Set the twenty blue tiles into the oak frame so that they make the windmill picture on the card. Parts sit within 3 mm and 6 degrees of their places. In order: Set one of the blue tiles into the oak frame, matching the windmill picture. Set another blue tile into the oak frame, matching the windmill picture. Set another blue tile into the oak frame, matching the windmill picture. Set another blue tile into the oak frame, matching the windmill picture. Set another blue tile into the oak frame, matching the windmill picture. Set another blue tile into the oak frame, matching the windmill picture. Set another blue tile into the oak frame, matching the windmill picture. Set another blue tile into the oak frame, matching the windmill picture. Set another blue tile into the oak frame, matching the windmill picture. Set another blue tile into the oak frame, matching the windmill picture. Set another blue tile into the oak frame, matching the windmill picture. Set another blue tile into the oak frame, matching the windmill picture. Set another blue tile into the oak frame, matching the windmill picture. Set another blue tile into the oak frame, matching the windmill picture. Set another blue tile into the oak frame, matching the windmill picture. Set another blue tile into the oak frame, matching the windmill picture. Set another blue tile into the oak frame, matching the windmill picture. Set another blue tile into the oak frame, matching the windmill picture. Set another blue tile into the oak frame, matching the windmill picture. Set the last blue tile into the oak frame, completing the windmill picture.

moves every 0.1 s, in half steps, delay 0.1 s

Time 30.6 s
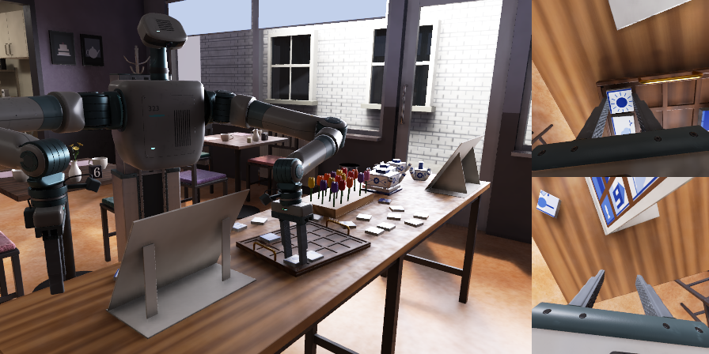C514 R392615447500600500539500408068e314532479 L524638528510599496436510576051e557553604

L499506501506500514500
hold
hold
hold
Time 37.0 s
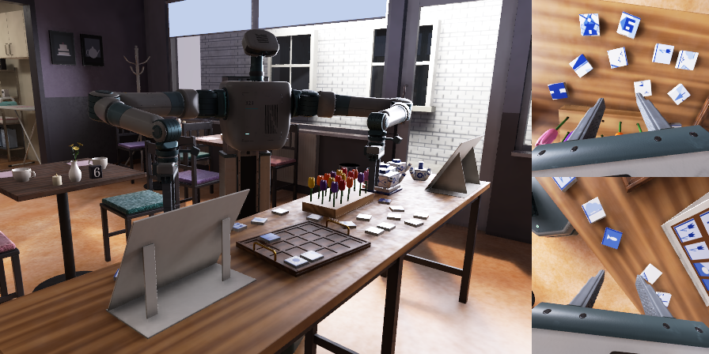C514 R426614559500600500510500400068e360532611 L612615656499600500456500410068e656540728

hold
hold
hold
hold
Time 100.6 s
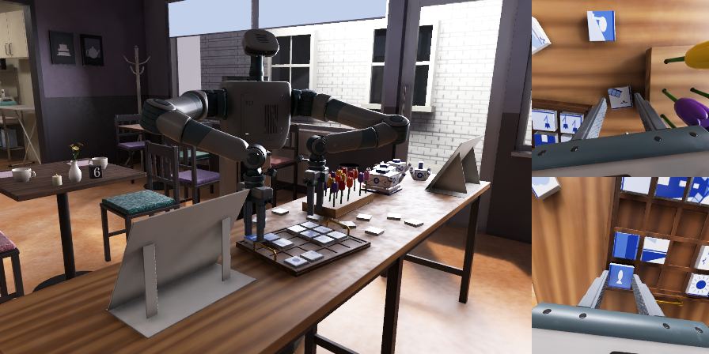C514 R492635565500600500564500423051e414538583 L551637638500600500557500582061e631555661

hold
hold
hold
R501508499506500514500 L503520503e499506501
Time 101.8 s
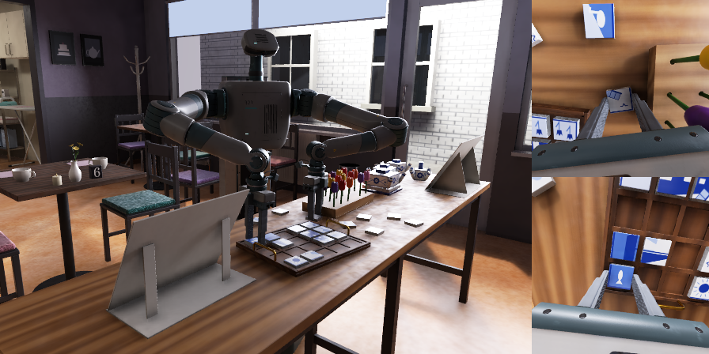C514 R493638565498600499564500423052e417539582 L551642638500600500556500583051e631558662

hold
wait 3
R501496501
R500486503
R496482504
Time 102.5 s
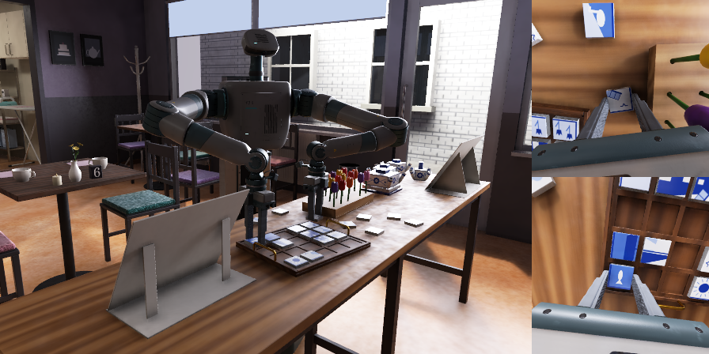C514 R493638565499600500564501423051e416540582 L551642638500600500556500583051e631558662

R493484504500500500500
R494496503504502513500
R499508501511502523500
R508512500510500521500
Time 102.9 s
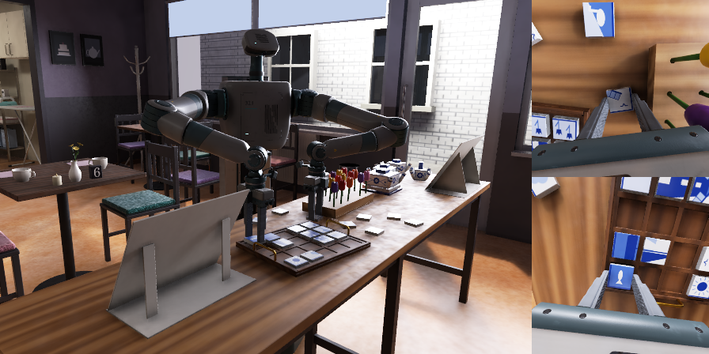C514 R492636565498600501564502423051e416539582 L551642638500600500556500583051e631558662

R514510500504500510500
R508510503494500492500
R504516504489500477500
R501516504490500479500
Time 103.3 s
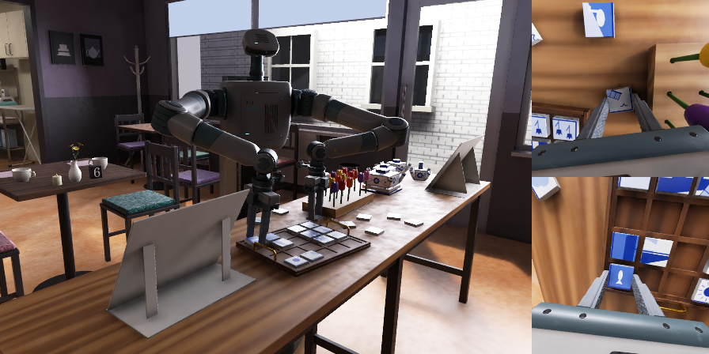C514 R493637565490599505563510423051e423539581 L551642638500600500556500583051e631558662

hold
R503508503500500497500
R504506504499500499500
hold
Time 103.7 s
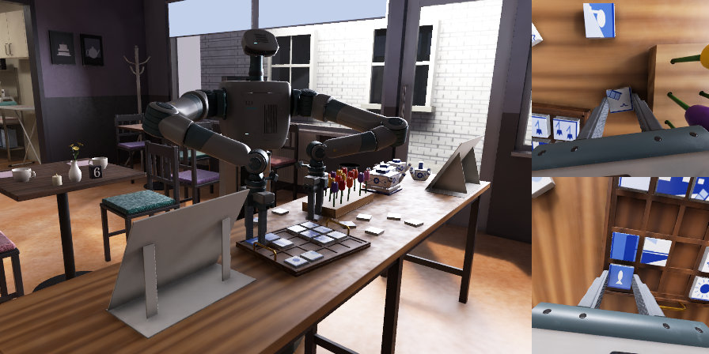C514 R493638565499600501564501423051e416540582 L551642638500600500556500583051e631558662

hold
R504506504499500499510
R504506504499500499503
R503496503 L500488500
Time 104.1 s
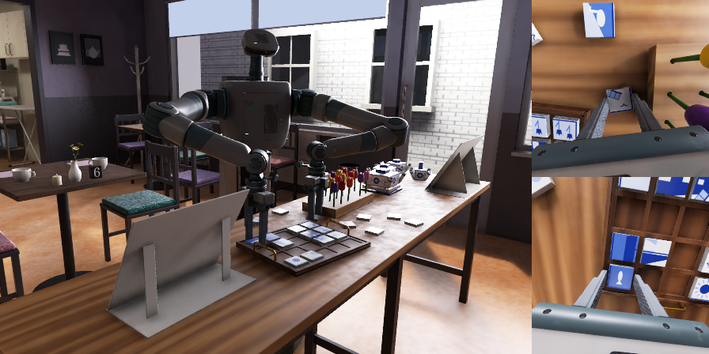C514 R494639565499600500564501423062e416540582 L551642638500600500556500583051e631558662

R504478499e501482499 L500468500
R503458500e499472499 L506444486500502500500
R500436500 L514424460500506500500
R499430516499510499500 L525418426500508500500
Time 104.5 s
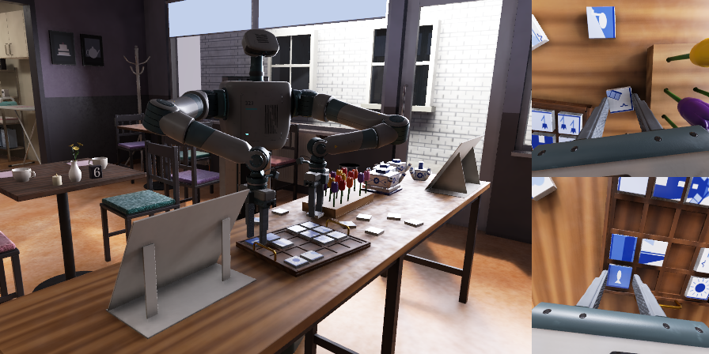C514 R494635565500600500564500423054e417538582 L552637637500600500557500582051e631555662

R500434537500528500500 L535422394500512500500
R503448565500550500514 L540432371500514500500
R505462592500572500500 L546442360499516501500
R508476609500586500500 L547454356497514500500e477460469
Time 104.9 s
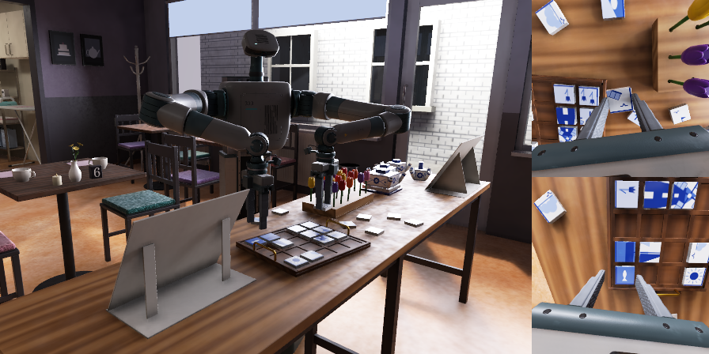C514 R494625572500600500549500413068e414532583 L558624619500600501562499578051e631545659

R506486619500592500500 L547464353497514500500
R506494622501594499500 L547478350496514499500
R505498620501596499500e521512496 L550496350499516499500
R506502619501596499500e525514494 L549524357499516499500
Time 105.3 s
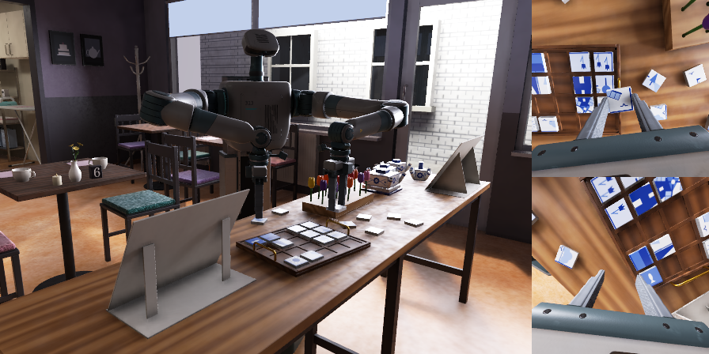C514 R496623591500600499498499400068e414531583 L566619594499600501569500573051e627539653

R506502619503596500500e538516493 L542558370497516500500
R505506609503586500500 L533582401496514499500
R505504589501572501500 L522584438494512497500
R503502559500550500500 L511564472
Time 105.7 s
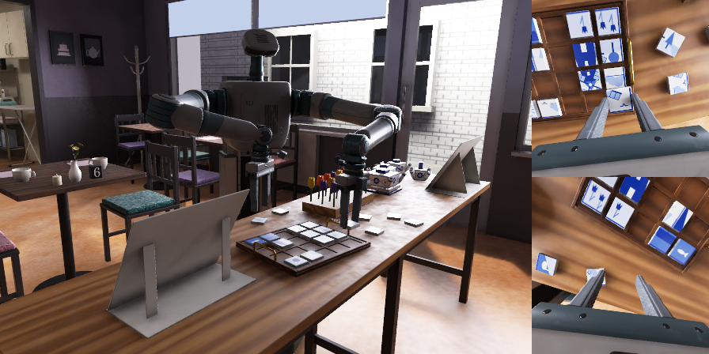C514 R497623610500600500447500415068e419534582 L572628573499600502575500566051e617544645

R500500534500528500500 L501538493497504497500
R500500514
hold
L500500503
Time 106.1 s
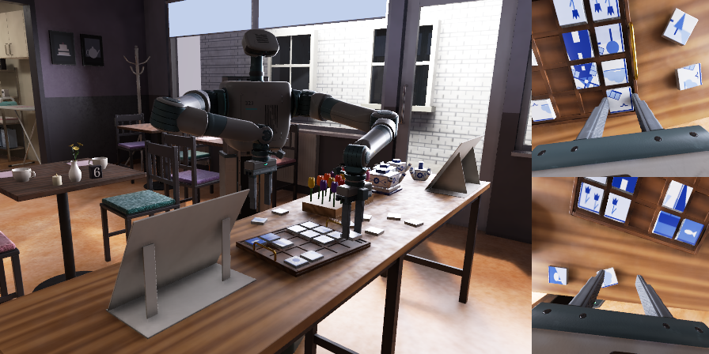C514 R497624615500600499433500425068e422536581 L573635570500600500577500564051e614549643

hold
hold
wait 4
L500510500513500493500
L499522496523500489500
